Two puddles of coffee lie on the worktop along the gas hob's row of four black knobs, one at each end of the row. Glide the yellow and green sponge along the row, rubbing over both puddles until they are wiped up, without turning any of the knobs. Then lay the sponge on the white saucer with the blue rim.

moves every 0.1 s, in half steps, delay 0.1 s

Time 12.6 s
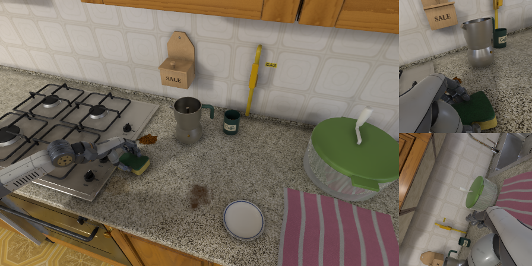C545 R535600263467483593590523536096t515488623i521606624m504606625r487607622l472604602e487636167 L444659374550587499463521410044t517484625i521426625m504423626r487425622l472427609e359625309

L520504568503498501500
L520504568504498500500
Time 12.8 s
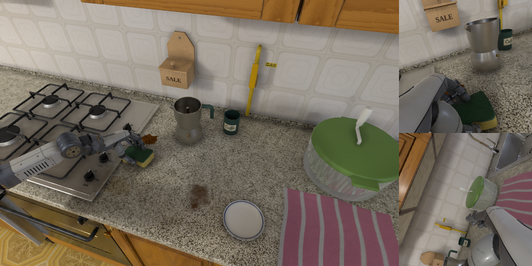C545 R535600263467483593590523536096t515488623i521606624m504606625r487607622l472604602e487636167 L446659380549587500463521410044t517484625i521426625m504423626r487425622l472427609e363623315

L520504568
L520504568504498503500
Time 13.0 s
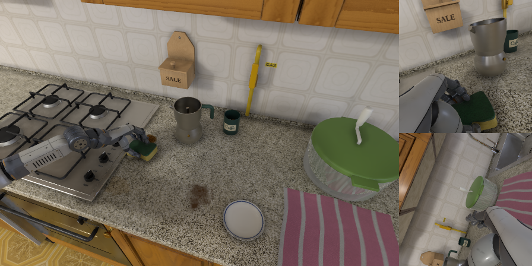C545 R535600263467483593590523536096t515488623i521606624m504606625r487607622l472604602e487636167 L449659389550587501463523410044t517484625i521426625m504423626r487425622l472427609e367621320

L518504568505498502500
L516502561
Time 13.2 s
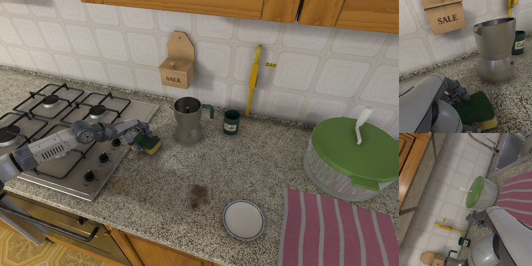C545 R535600263467483593590523536096t515488623i521606624m504606625r487607622l472604602e487636167 L451659394550587502463523410044t517484625i521426625m504423626r487425622l472427609e372618324

L514502552503498501500
L511502537503498501500
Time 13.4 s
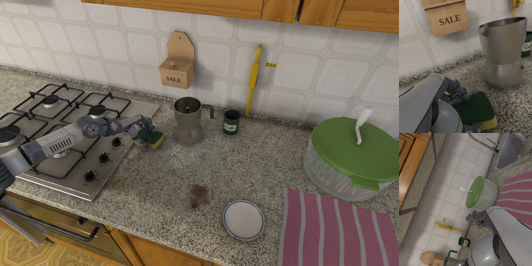C545 R535600263467483593590523536096t515488623i521606624m504606625r487607622l472604602e487636167 L453659401549587504463525410044t517484625i521426625m504423626r487425622l472427609e377618327

L505504518
L498504496
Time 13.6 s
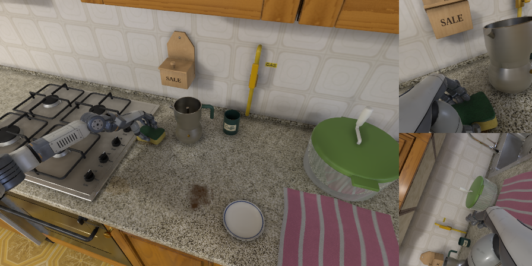C545 R535600263467483593590523536096t515488623i521606624m504606625r487607622l472604602e487636167 L455659406549587505463525410044t517484625i521426625m504423626r487425622l472427609e382618329

L494504476
L488506456498500501500
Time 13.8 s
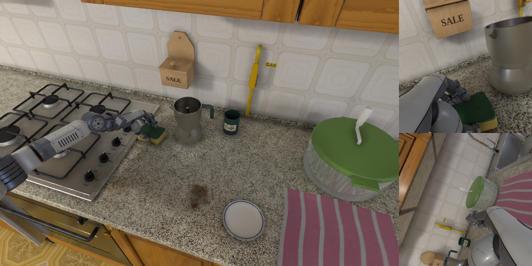C545 R535600263467483593590523536096t515488623i521606624m504606625r487607622l472604602e487636167 L455659407549587505464526410044t517484625i521426625m504423626r487425622l472427609e381618329

L484506440494502501500
L482508432r501501499
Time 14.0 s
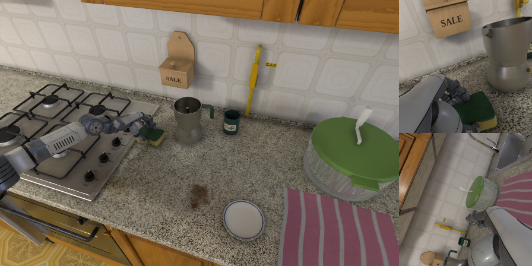C545 R535600263467483593590523536096t515488623i521606624m504606625r487607622l472604602e487636167 L453659403549587505464526410044t517483625i521426626m504423626r487424622l472427609e377617328

L482508428493502499500
L481508429491502500500
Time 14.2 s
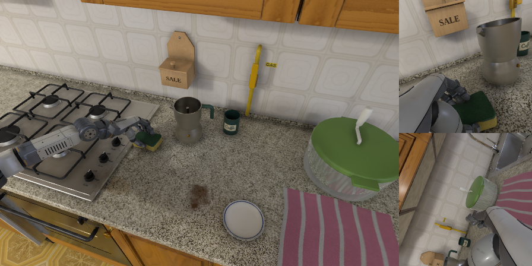C545 R535600263467483593590523536096t515488623i521606624m504606625r487607622l472604602e487636167 L451659398549587504463525410044t517483625i521426626m504423626r487424622l472427609e371617325

L479508430r500501500
L478508428r500500501
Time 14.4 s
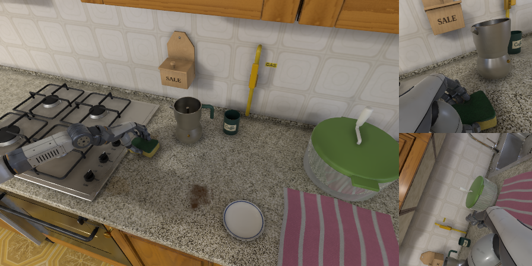C545 R535600263467483593590523536096t515488623i521606624m504606625r487607622l472604602e487636167 L449659390550587503463524410044t517483625i521425626m504423626r488423621l472427609e366618320

L476506424496500500500
L477506431
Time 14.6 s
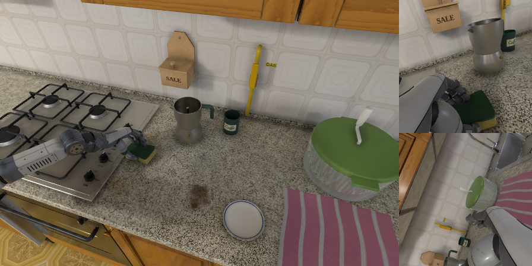C545 R535600263467483593590523536096t515488623i521606624m504606625r487607622l472604602e487636167 L446659381549587502463523410044t517483625i521425626m504422626r487422622l472427609e362621315

L483506446r500501499
L489506463
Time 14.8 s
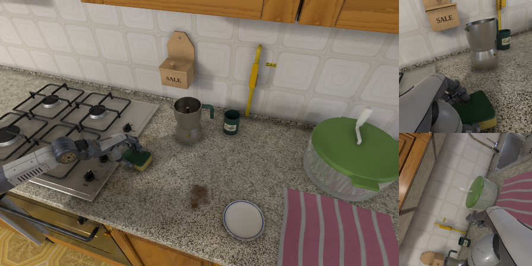C545 R535600263467483593590523536096t515488623i521606624m504606625r487607622l472604602e487636167 L444659374550587501463522410044t517483625i521425626m504422626r487421622l472427609e358624309

L494506480
Lr501500500
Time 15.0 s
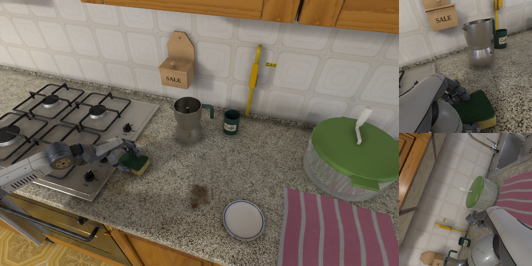C545 R535600263467483593590523536096t515488623i521606624m504606625r487607622l472604602e487636167 L443659370550587501463522410044t517483625i521425626m504422626r487421622l472427609e357625306

hold
hold
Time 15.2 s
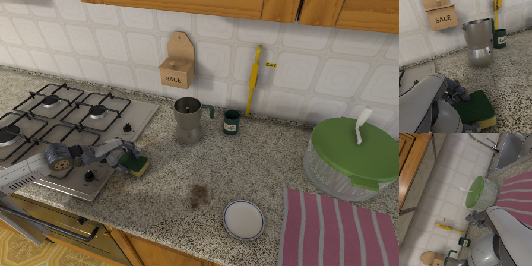C545 R535600263467483593590523536096t515488623i521606624m504606625r487607622l472604602e487636167 L442659370550587501463522410044t517483625i521425626m504422626r487421621l472427609e356625305

L503486494
L511466490r499500500
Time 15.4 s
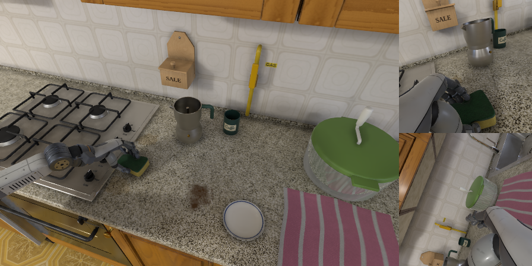C545 R535600263467483593590523536096t515488623i521606624m504606625r487607622l472604602e487636167 L442659370550587501463522410044t517483625i521425626m504422626r488421622l472427609e356625305

L527448483e506488520
L544442477
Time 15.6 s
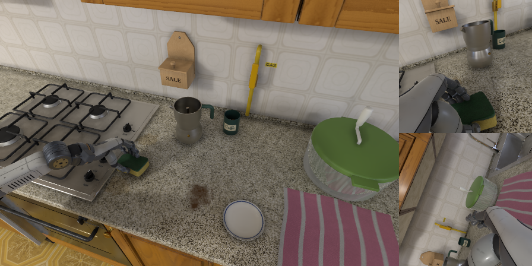C545 R535600263467483593590523536096t515488623i521606624m504606625r487607622l472604602e487636167 L443656369549587500463521409044t517483625i521426626m504423626r488421622l472427609e356624306

L564460466
L581484457
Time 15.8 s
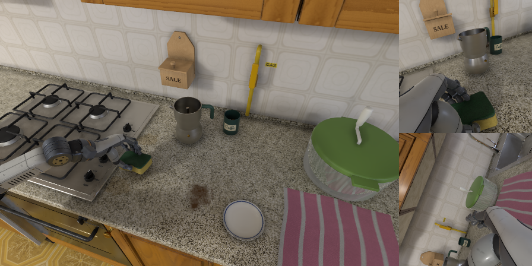C545 R535600263467483593590523536096t515488623i521606624m504606625r487607622l472604602e487636167 L448649366549587500463521409044t517483625i521426626m504423626r487420622l472427609e358623309

L591494454500502500500
L590498452
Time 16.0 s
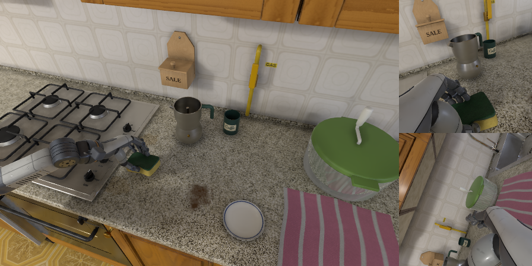C545 R535600263467483593590523536096t515488623i521606624m504606625r487607622l472604602e487636167 L457648362549587500463521409044t517483625i521426626m504423626r487420622l472427609e362625313

L588500453
L590500452500500500500
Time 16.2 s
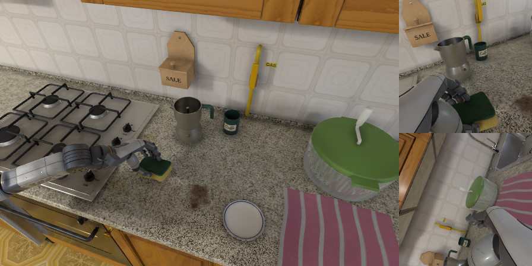C545 R535600263467483593590523536096t515488623i521606624m504606625r487607622l472604602e487636167 L467647357549587500462521410044t517483625i521426626m504423626r487420622l472427609e369626318

L589502455
L589502455
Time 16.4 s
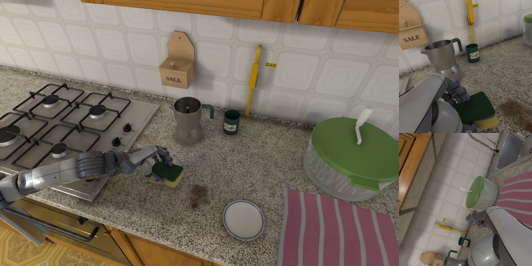C545 R535600263467483593590523536096t515488623i521606624m504606625r487607622l472604602e487636167 L477647351549587500463521410044t517483625i521426626m504423626r487420622l472427609e378628321

L592500452
L592498452
